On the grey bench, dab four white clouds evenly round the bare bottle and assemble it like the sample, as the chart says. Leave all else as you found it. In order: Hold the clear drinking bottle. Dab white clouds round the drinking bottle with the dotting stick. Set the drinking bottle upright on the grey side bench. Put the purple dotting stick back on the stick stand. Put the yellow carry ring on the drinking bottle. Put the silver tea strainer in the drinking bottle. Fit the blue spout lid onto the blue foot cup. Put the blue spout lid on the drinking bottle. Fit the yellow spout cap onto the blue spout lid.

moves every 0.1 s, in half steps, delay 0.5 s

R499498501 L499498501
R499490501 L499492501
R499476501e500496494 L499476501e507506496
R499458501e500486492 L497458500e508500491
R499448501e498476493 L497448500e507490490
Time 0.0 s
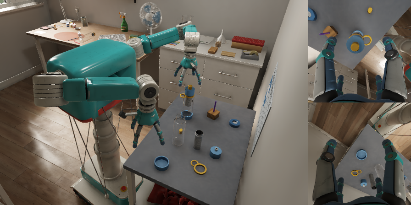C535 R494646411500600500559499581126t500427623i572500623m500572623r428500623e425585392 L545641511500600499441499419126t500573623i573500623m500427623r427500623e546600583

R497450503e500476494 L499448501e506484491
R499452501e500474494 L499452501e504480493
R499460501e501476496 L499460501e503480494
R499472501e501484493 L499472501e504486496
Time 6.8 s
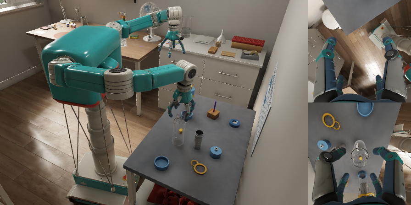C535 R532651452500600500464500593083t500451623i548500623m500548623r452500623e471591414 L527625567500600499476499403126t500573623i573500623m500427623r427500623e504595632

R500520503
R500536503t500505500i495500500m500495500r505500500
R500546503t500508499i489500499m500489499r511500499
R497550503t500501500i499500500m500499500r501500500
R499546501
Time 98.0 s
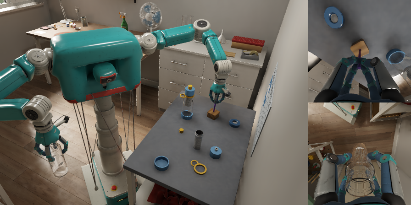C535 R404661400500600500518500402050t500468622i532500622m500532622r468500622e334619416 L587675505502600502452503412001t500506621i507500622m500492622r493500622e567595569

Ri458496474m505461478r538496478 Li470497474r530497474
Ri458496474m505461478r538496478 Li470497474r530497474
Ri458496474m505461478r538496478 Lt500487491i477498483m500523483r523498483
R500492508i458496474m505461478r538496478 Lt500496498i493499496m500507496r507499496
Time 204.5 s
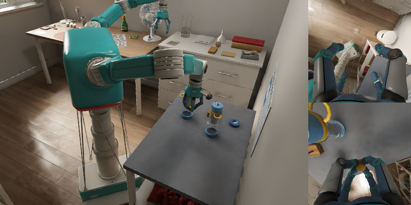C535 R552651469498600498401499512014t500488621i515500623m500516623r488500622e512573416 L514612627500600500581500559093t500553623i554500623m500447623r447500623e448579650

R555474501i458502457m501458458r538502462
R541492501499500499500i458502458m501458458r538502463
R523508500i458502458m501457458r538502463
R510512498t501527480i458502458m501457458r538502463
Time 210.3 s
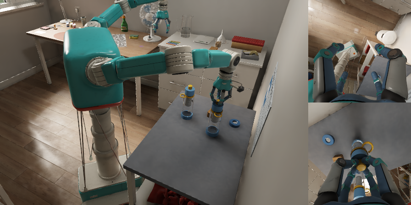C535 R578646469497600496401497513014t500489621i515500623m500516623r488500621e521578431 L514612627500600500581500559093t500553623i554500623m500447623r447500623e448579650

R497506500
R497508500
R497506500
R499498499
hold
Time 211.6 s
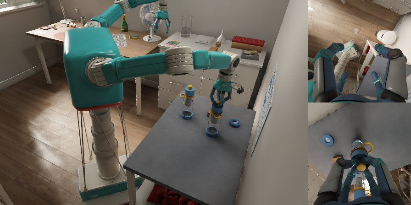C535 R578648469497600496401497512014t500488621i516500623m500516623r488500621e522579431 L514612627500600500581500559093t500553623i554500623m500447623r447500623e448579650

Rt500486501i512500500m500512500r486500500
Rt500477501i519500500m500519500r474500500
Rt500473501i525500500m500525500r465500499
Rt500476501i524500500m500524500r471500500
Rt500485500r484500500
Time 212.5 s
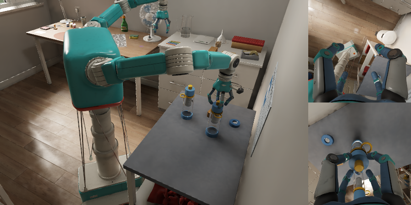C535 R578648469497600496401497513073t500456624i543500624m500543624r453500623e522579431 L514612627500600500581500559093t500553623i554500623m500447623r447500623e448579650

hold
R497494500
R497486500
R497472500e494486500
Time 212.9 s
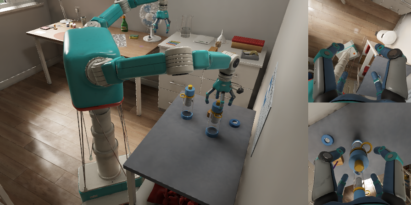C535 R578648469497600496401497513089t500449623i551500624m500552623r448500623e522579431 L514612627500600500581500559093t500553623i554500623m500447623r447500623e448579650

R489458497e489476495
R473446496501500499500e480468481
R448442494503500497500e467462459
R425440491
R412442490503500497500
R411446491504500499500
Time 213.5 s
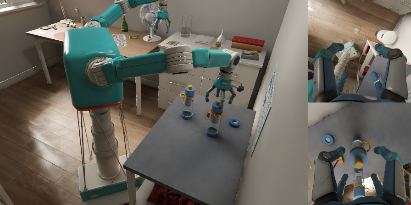C535 R577643469497600496401497512089t500449623i551500624m500552623r448500623e520576431 L514612627500600500581500559093t500553623i554500623m500447623r447500623e448579650

R422456491503500500500
R438464492503500500500
R458474498
R473484499
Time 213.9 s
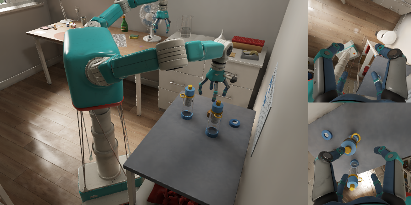C535 R563632467499600498401500512089t500449623i551500624m500552623r448500623e511568420 L514612627500600500581500559093t500553623i554500623m500447623r447500623e448579650

R487492499
hold
hold
hold
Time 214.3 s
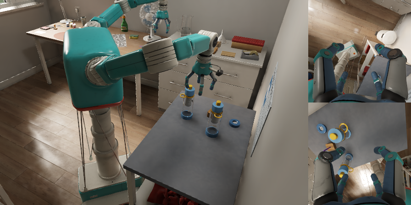C535 R550624466500600500401500512089t500449623i551500624m500552623r448500623e503565411 L514612627500600500581500559093t500553623i554500623m500447623r447500623e448579650

hold
hold
hold
hold
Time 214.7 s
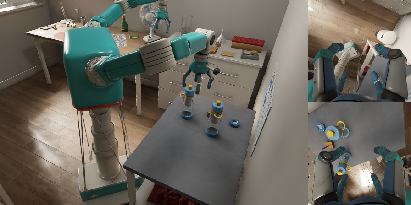C535 R548623466500600500401500512089t500449623i551500624m500552623r448500623e503565410 L514612627500600500581500559093t500553623i554500623m500447623r447500623e448579650

hold
hold
hold
hold
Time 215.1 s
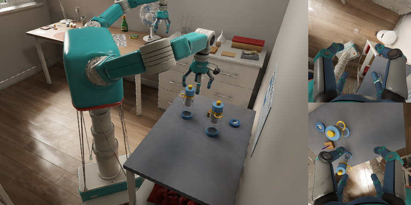C535 R548624466500600500401500512089t500449623i551500624m500552623r448500623e503565410 L514612627500600500581500559093t500553623i554500623m500447623r447500623e448579650

hold
hold
hold
hold
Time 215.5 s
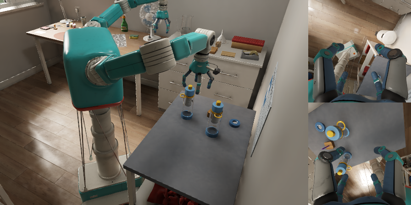C535 R548624466500600500401500512089t500449623i551500624m500552623r448500623e503565410 L514612627500600500581500559093t500553623i554500623m500447623r447500623e448579650

done
